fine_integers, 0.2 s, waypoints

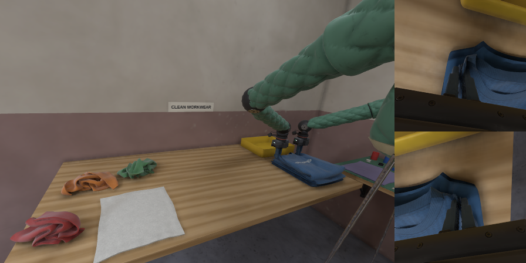R 740 -498 59, 0 0 -100, 0 -100 0, 7. L 740 -288 60, 0 -1 -100, 0 -100 1, 8. Base. Camera -50 702 531, 87 -40 -28, -40 -91 7
73977,-49779,5938,-31407,-40,-21,679,73982,-28813,6049,31334,27,-10,775,0,0,0

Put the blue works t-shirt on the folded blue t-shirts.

73943,-50277,5731,-31490,-40,24,1879,73946,-28356,5754,31396,27,18,1875,-1,-5,-1
